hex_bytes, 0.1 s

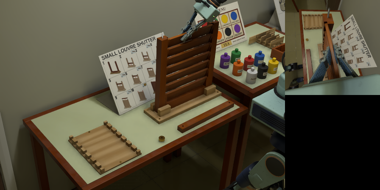R 190 782 1681, -63 77 -13, -57 -34 75, 11. Base. Camera 1169, 0 55 84, 100 -1 0

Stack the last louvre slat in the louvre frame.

800800800800800800D0C800800800
